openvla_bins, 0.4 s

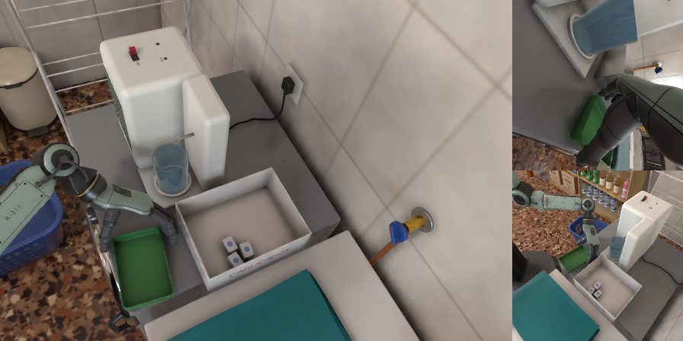R -273 162 913, 4 91 42, 94 -17 29, 115, tips 19 -19 144, 27 128 148, 5 130 148, -16 131 143. Camera 917, 13 -53 -84

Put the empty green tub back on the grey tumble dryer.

130 107 89 128 128 128 255 128 128 128 128 128 128 128 128 128 128 128 128
